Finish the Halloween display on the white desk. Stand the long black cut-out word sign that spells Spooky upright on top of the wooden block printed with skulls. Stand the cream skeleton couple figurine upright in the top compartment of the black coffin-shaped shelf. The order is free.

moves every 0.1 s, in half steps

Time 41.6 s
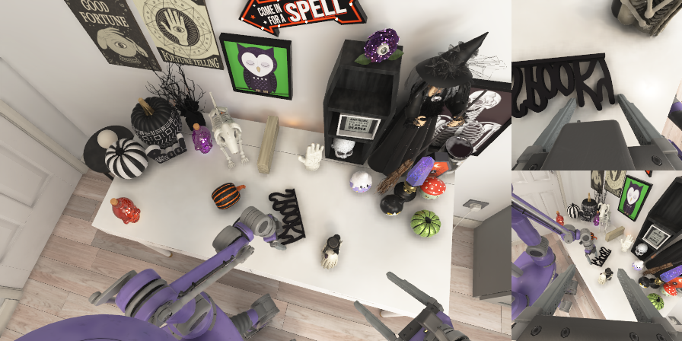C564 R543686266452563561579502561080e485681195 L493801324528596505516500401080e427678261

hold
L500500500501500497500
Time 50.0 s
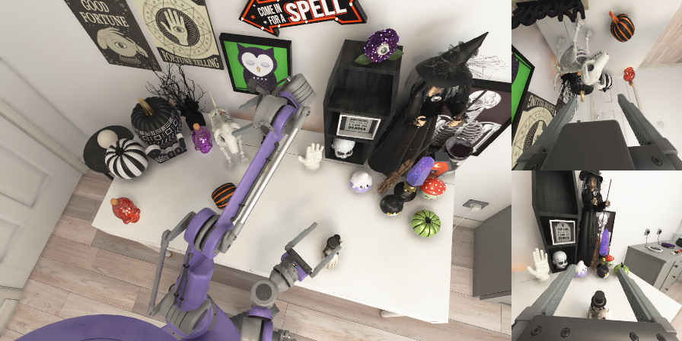C564 R527744309577517562563501422080e476679181 L465709388428568516479500402080e453694300

R469588508500558500500 L486488498
R477584502501560497500 L496496500
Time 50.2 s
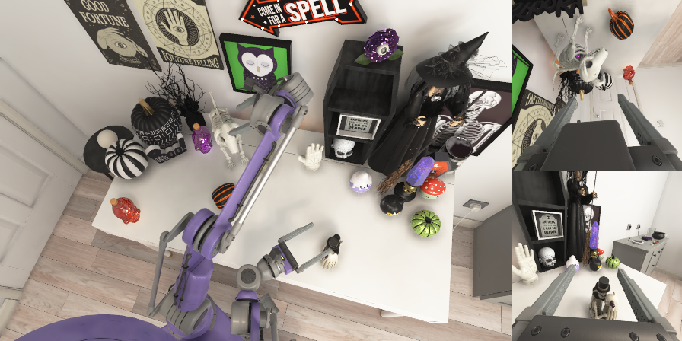C564 R524753310588515545545501411080e478680201 L464708388428567516479500402080e453693299

R487580495500562496500
R496574491500564496500
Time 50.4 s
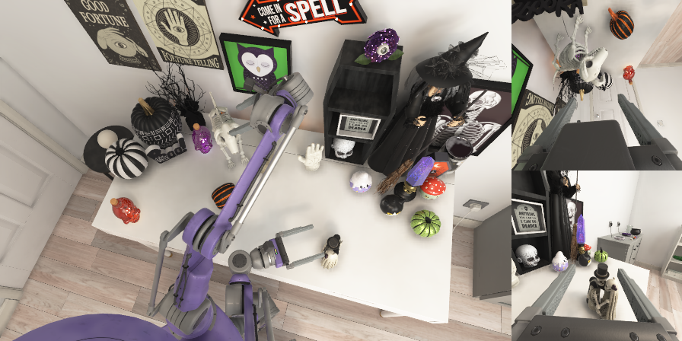C564 R522761309596513524524501403080e476686219 L464708388428567516479500402080e453693299

R501566488500562496500
R506556488498556496500
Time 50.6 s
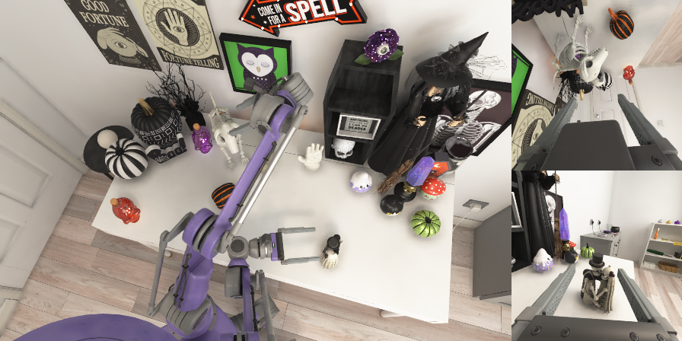C564 R522768308599511503503501400080e474693233 L464708388428567516479500402080e453693299

R506540490498542496500
R505524493499528498500
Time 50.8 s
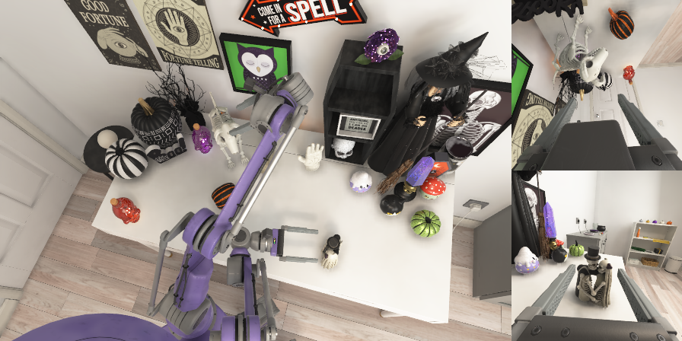C564 R523772307599510489489500401080e473700241 L464708388428567516479500402080e453693299

R504512494500514500500
hold
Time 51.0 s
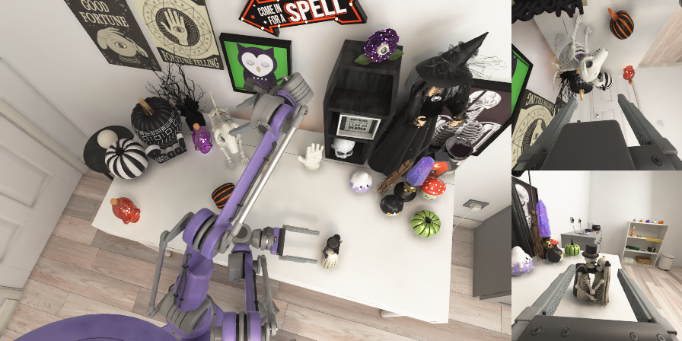C564 R523773306598510485485500401080e473702244 L464708388428567516479500402080e453693299

hold
R501498502500500500500
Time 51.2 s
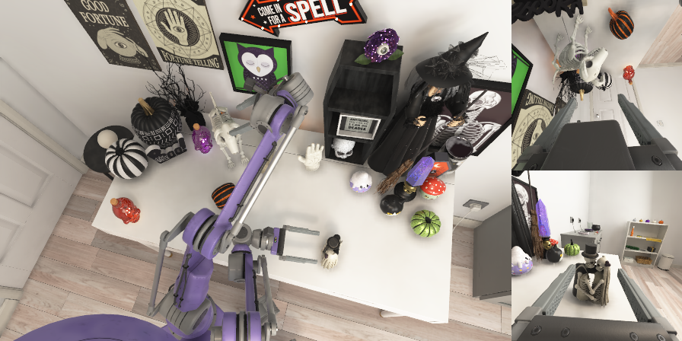C564 R523773306598510485485500401080e473702244 L464708388428567516479500402080e453693299

hold
R509500500500502500500
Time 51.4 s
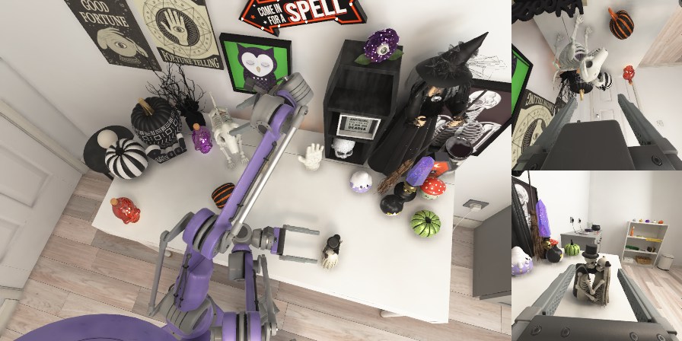C564 R523773307598510485485500401080e473702244 L464708388428567516479500402080e453693299

R521502499500506500500
R539504497500510500500
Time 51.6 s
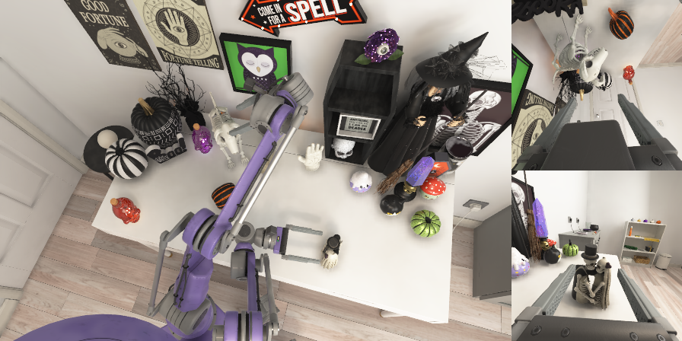C564 R526773306598510482482500402080e474702244 L464708388428567516479500402080e453693299

R548504494500514500500
R551504491500516500500
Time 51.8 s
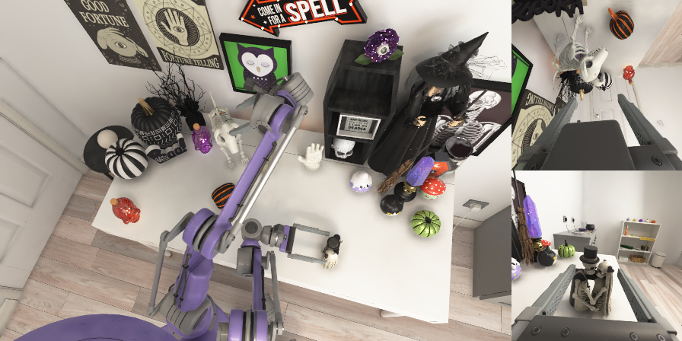C564 R532774306597510477476500403080e476704245 L464708388428567516479500402080e453693299

R546504489500516500500
R533504491500512500500
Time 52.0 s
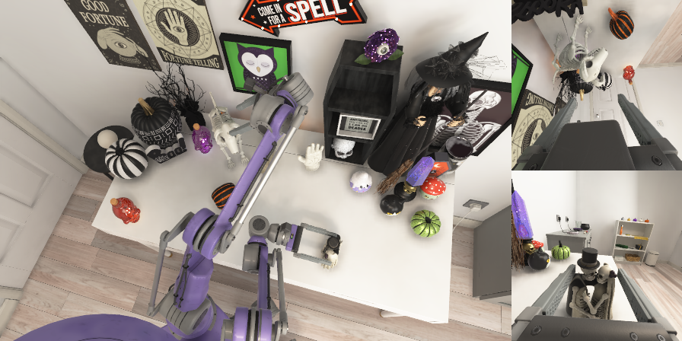C564 R536774304595510471471500404080e478705246 L464708388428567516479500402080e453693299

R520502495
R508500498500502500500
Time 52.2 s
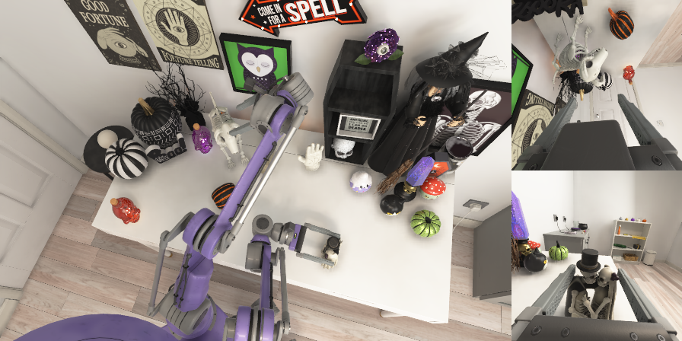C564 R538774304595510470470500405080e479706246 L464708388428567516479500402080e453693299

hold
hold
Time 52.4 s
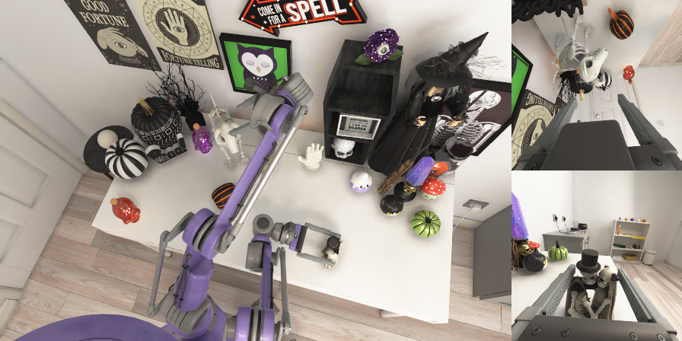C564 R538774304595510469469500405080e479706246 L464708388428567516479500402080e453693299

R500502500500500500460
R500500500500500500460
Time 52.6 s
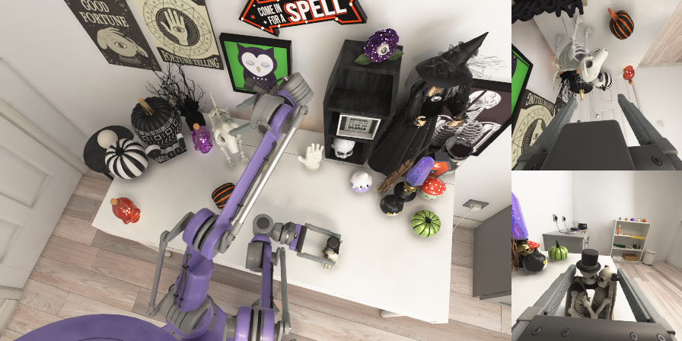C564 R538774304595510469469500405070e479706246 L464708388428567516479500402080e453693299

R500500500500500500460
R500500500499500498490
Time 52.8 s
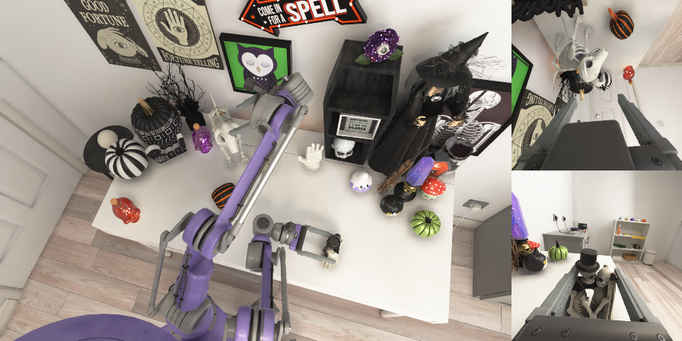C564 R538774304595510469469500405066e479706246 L464708388428567516479500402080e453693299

R500500500499500498490
R500500500500500500490
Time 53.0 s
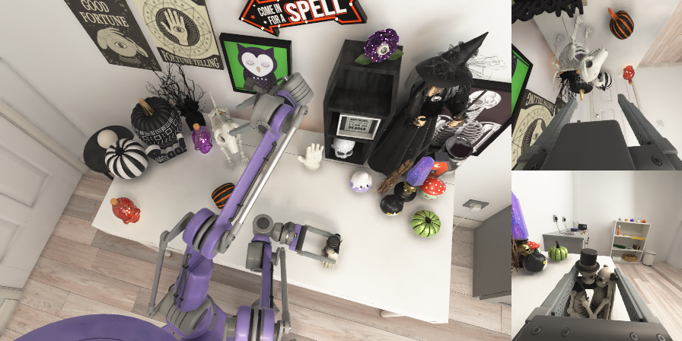C564 R538774304595509469469500405066e479706247 L464708388428567516479500402080e453693299

hold
hold
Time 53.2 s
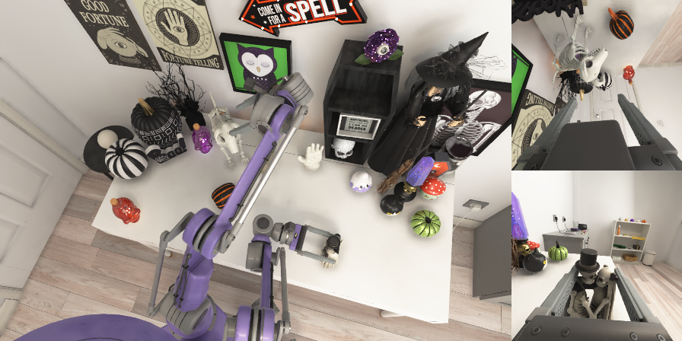C564 R538774304595509469469500405066e479706247 L464708388428567516479500402080e453693299

hold
hold
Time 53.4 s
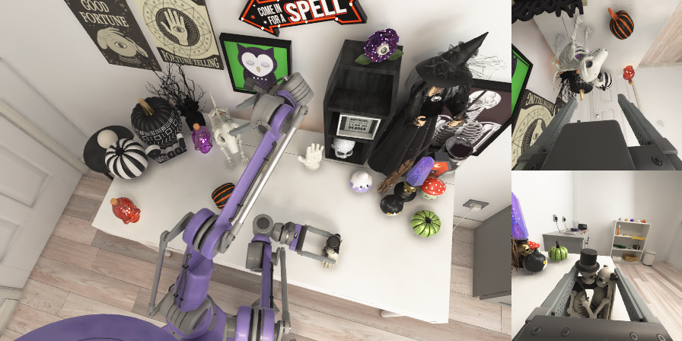C564 R538774304595509469469500405066e479706247 L464708388428567516479500402080e453693299

R500496500 L500498500
R500486500e500486500 L500486500e500486500
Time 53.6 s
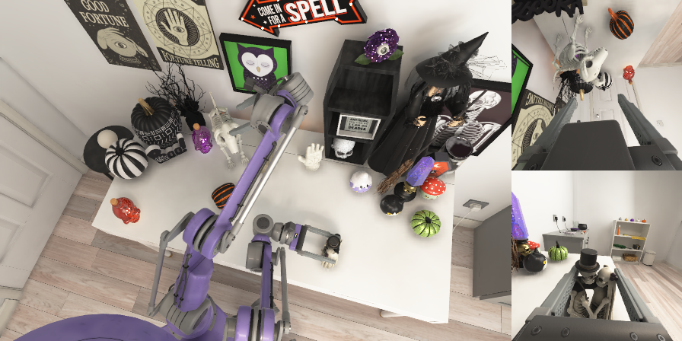C564 R538774304595510469469500405066e479706246 L464707388428567516479500402080e453693299

R500470500e500470500 L500470500e500470500
R502456499e500456500 L501456502e500458500
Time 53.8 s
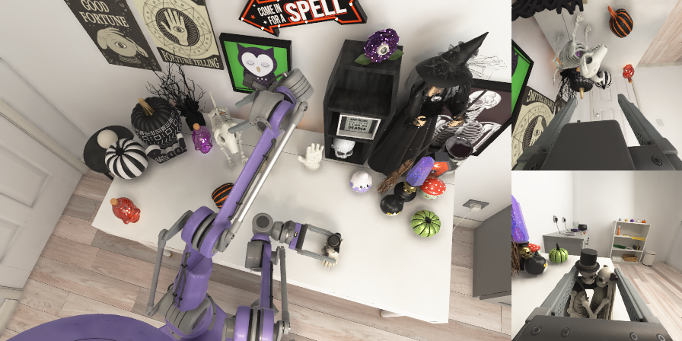C564 R538770304595510469469500405066e479703246 L464703388428567516479500402080e453691299

R503444501e501450497 L503448501e504456503
R501444502e501450497 L502448499e503452501
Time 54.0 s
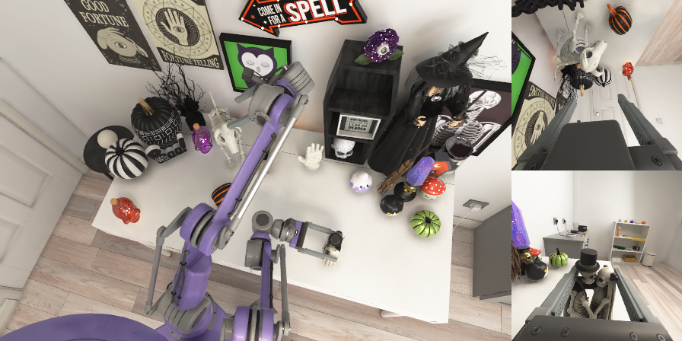C564 R538764304595510469469500405066e480697246 L464697389428567516479500402080e453686300

R500448500501500497500e501452502 L500452500e501450497
R500454500e503454505 L501456502e499446494
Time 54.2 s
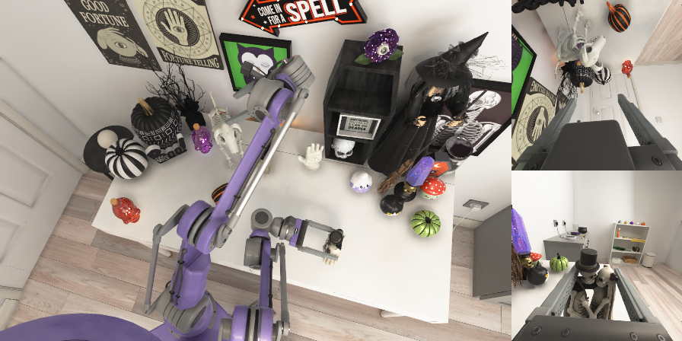C564 R538758304595509470469500405066e480692246 L464692389428567516479500402080e453681300

R503456501e503452507 L501456502e498440492
R503454501e503450507 L500454500e497436488
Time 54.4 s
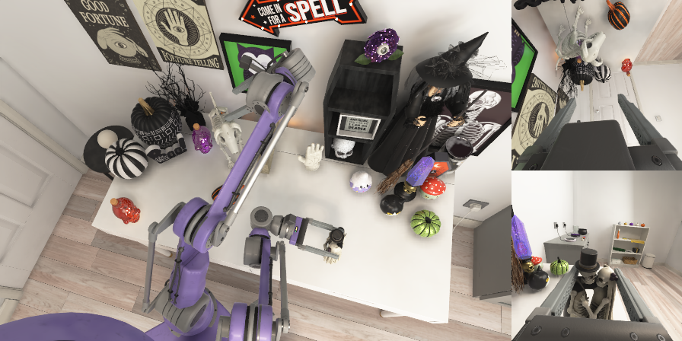C564 R539754304595509469469500405066e480687247 L464687389428567516479500402080e453675299

R501454502e502450508 L500456500e497434488
R498460501e502450513 L500460500e496434487
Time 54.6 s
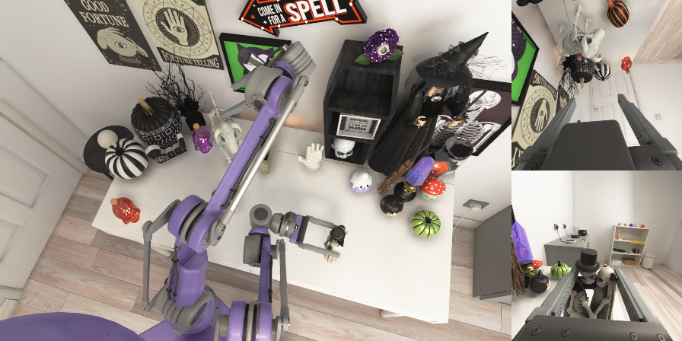C564 R539749305595509470469501405066e480682248 L464683389428567516479500402080e453668298

R497470499e502454519 L499470498e493428481
R496486497e502470517 Le494446483
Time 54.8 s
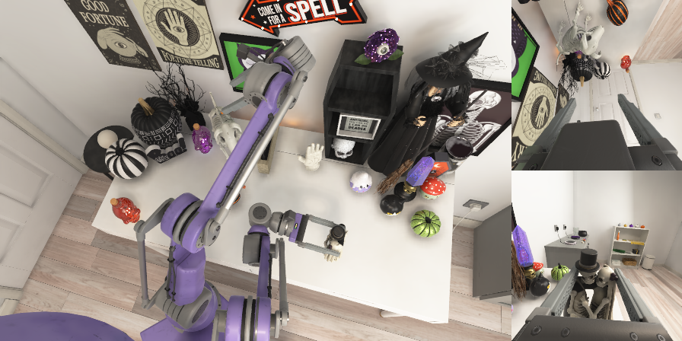C564 R539746304595509470470500405066e480677250 L464679388428567516479500402080e453660296

R496500497501500502500 L499500498
hold
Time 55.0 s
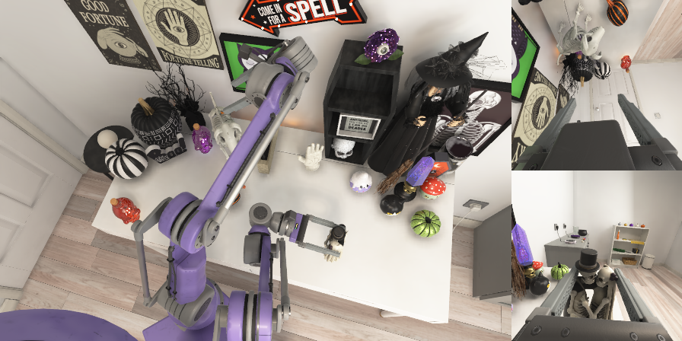C564 R539747304595510470469500405066e480675252 L465681389427567516479500402080e452657295

L492496497
hold
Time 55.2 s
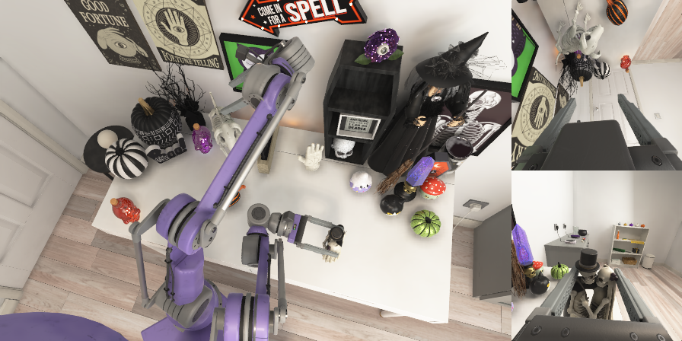C564 R537747304595510470470501405066e480676251 L463680388428567516479500402080e452657295

hold
R504490505500496500500
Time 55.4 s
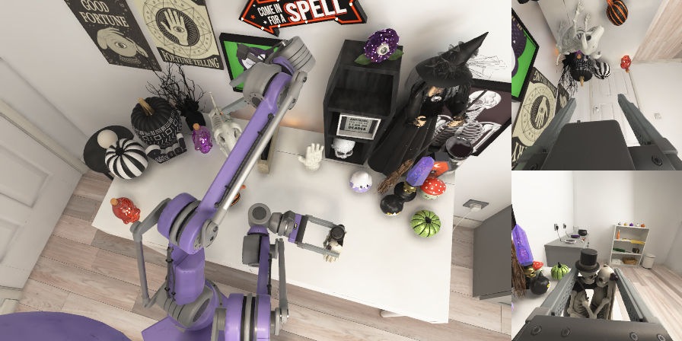C564 R538747304595510470470500405066e480676251 L464680389428567516479500402080e452657295

R501478506499492498500
R501462511499484498500
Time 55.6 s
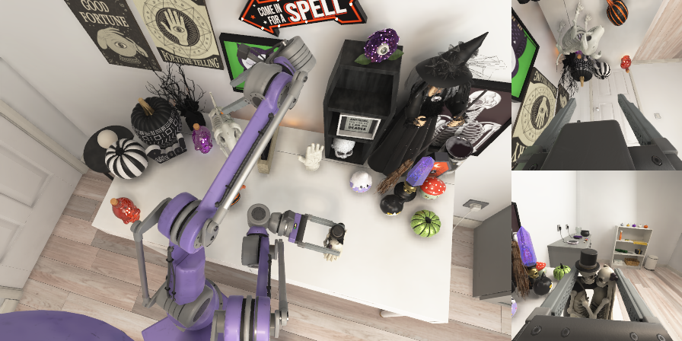C564 R538744305596509474473500404066e480674250 L464680389428567516479500402080e452657295

R505450520500478500500
R509434529500470500500
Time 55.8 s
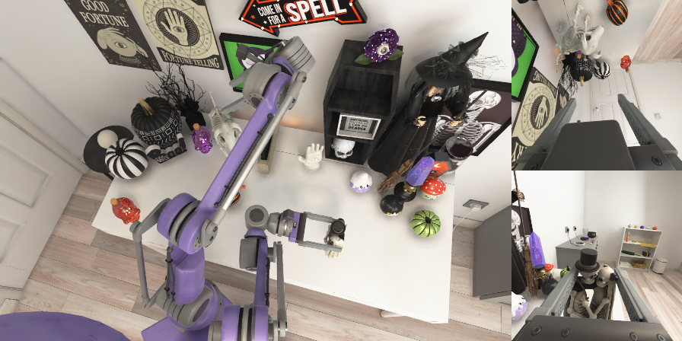C564 R539738308598510483482500402066e480670245 L464680388428567516479500402080e452657295

R512422539499462498500
R513416545499456498500
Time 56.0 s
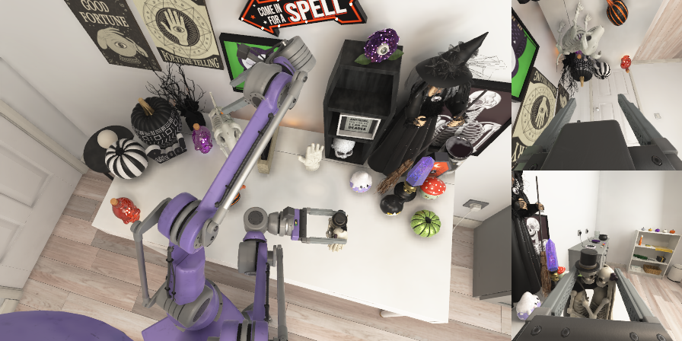C564 R540730312599510497497500400066e480665238 L464680389428567516479500402080e452657295

R512414552499454498500
R513418560500454500500
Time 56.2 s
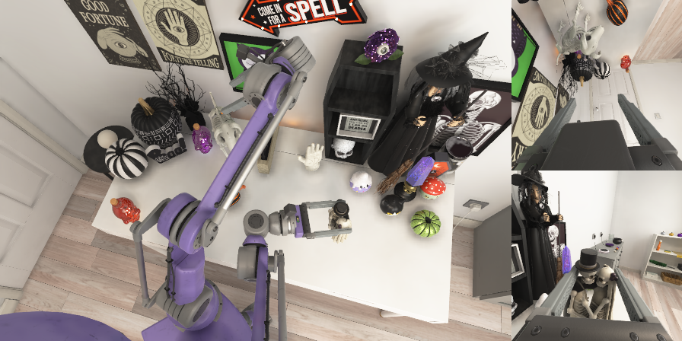C564 R541721318599510514514500401066e480659229 L464680388428567516479500402080e452657295

R514424566500454500500
R514430571499452498500
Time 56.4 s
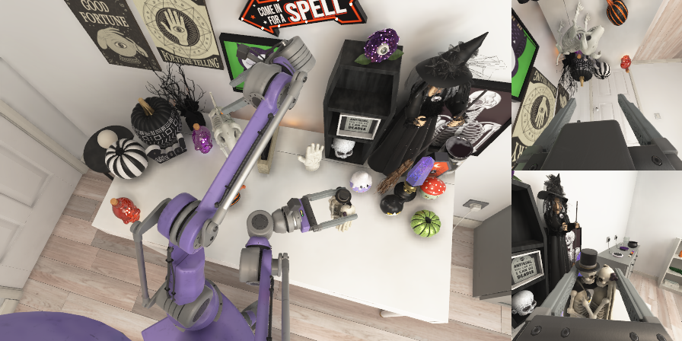C564 R543713325595510530530500405066e481656222 L464680388428567516479500402080e452657295

R516434574499452498500
R515438577499452498500
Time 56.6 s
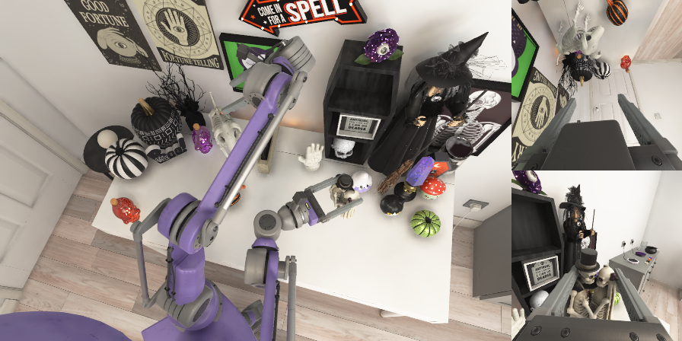C564 R545707333588510546546500411066e482654216 L464680388428567516479500402080e452657295

R515444582499454498500
R516450583499454498500
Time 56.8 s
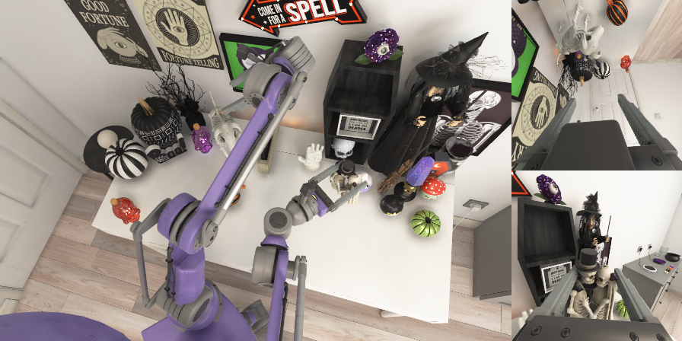C564 R546701342579510560560500420066e482653212 L464680388428567516479500402080e452657295

R517454585502452499500
R515460586502452499500
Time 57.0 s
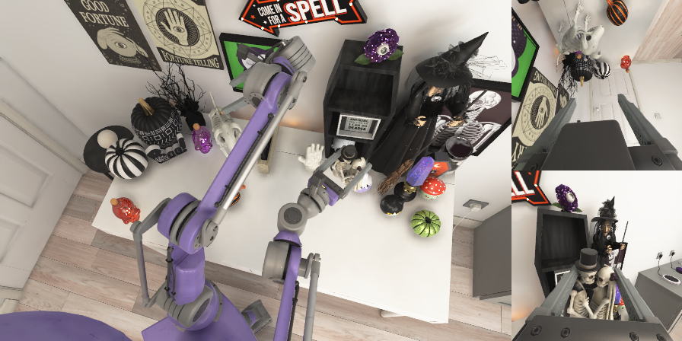C564 R548697351568510573573500432066e484653212 L464680389428567516479500402080e452657295

R515464586500454500500
R516470588501454497500
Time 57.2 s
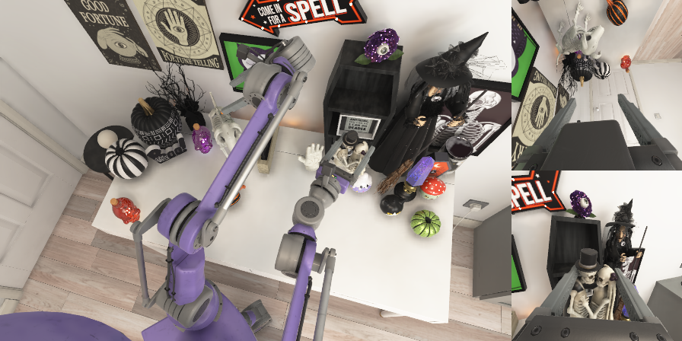C564 R549693360554510583584500445066e485654214 L464680388428567516479500402080e452657295

R518472589503456496500
R520478588502460499500
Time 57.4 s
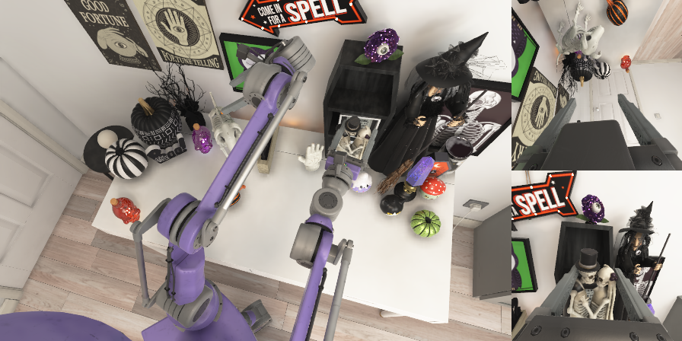C564 R551690369541508591591500459066e489656218 L464680388428567516479500402080e452657295

R518484583500466500500
R514490571498474501500
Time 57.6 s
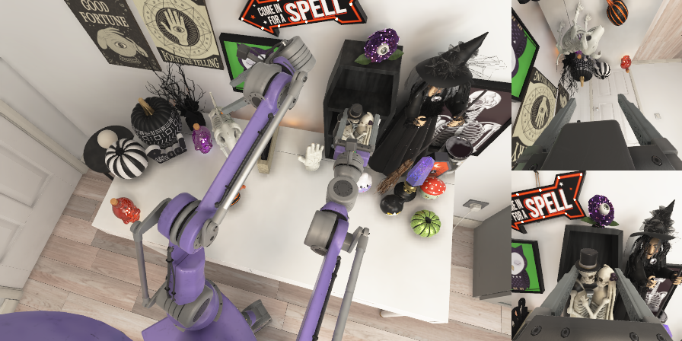C564 R552689378530509595595500470066e492659224 L464680389428567516479500402080e452657295

R513494558498480501500
R511496541498488501500
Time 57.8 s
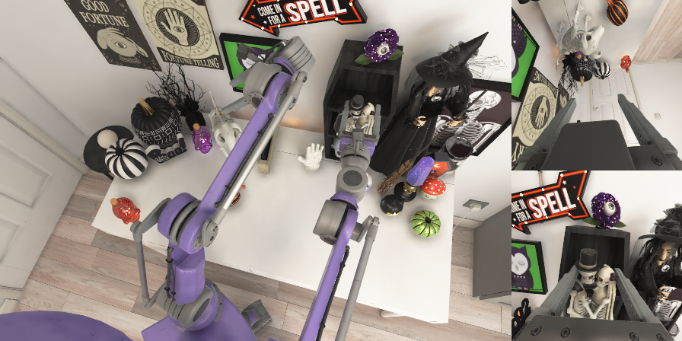C564 R554689383523510597597500477066e495662229 L464680389428567516479500402080e452657295

R509498527500494500500
R503498512
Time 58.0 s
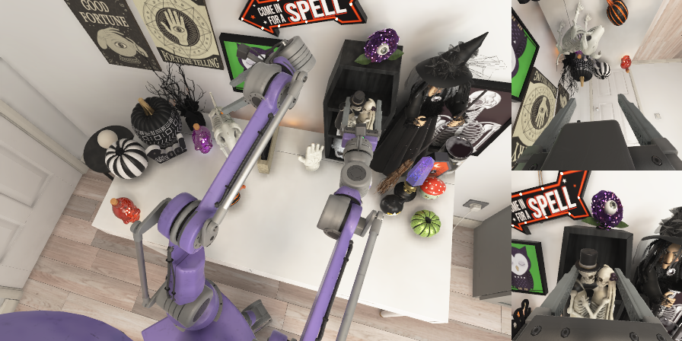C564 R554689386522510597598500478066e497664232 L464680389428567516479500402080e452657295

R502498504500498500500
hold
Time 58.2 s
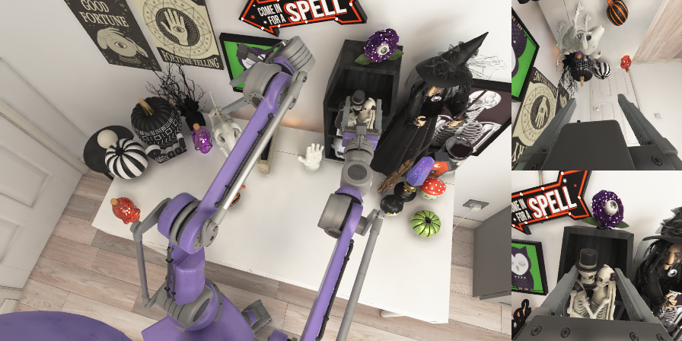C564 R554688386521510597598500479066e497665232 L464680389428567516479500402080e452657295

hold
R502498508
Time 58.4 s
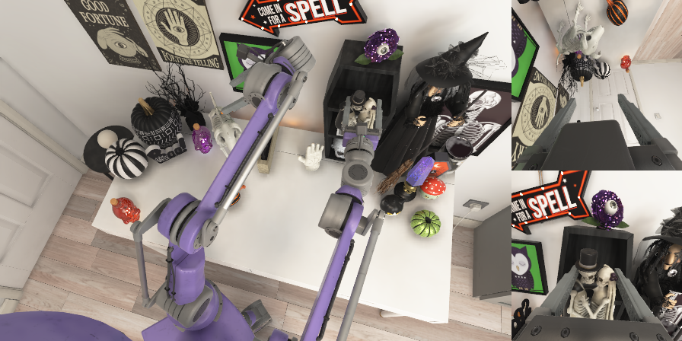C564 R555688386521510597598500479066e497665232 L464680388428567516479500402080e452657295

R503498521
R508498540503502501500
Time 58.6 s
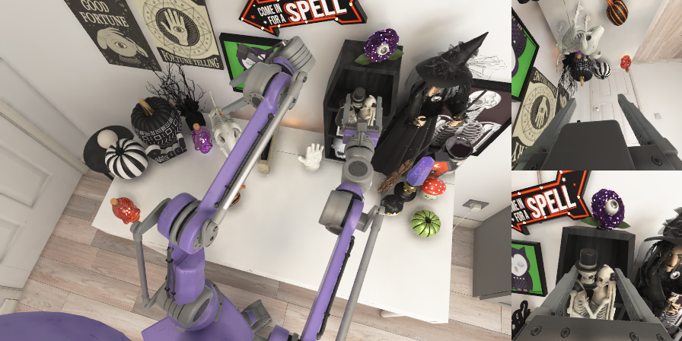C564 R555688389521510597598500478066e498666234 L464680388428567516479500402080e452657295

R511498555
R514498562
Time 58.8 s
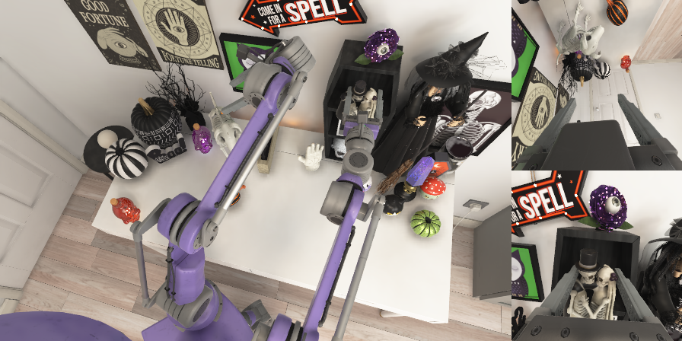C564 R557688395522509597598500478066e499670239 L464680389428567516479500402080e452657295

R515498564
R516500561
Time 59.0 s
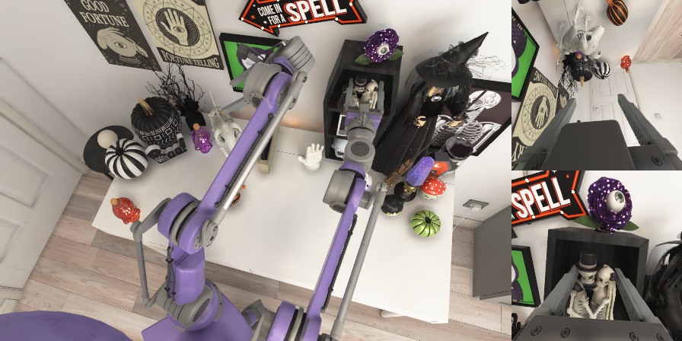C564 R558688402522509597598500478066e501676245 L464680389428567516479500402080e452657295

R514502553
R511504541
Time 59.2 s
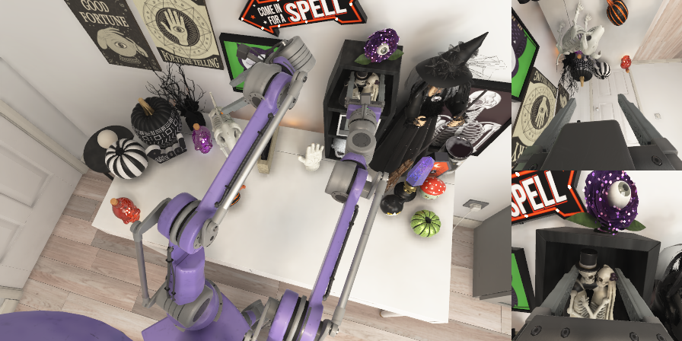C564 R560689408522509597598500478066e503684251 L464680389428567516479500402080e452657295

R508504530
R506506517
